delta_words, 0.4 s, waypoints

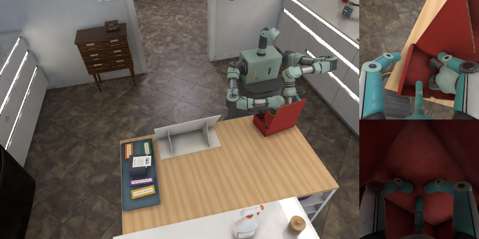R 546 1372 1203, 1 100 -1, 82 0 58, 26, tips 0 -22 128, 17 10 128, -18 10 128. L 661 1234 1236, 6 86 -51, -36 -45 -81, 87, tips 0 52 147, 44 -26 147, -44 -25 146. Base. Camera 1370, -6 72 69, 100 8 0

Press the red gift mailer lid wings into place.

R left 1 down 11 away 1 tipaway 1 open 13t500495505i506504505m494503505 L right 11 down 4 away 40 tipaway 1 ccw 8 tipleft 17 open 1t500501500i500500500m500500500 B500500500
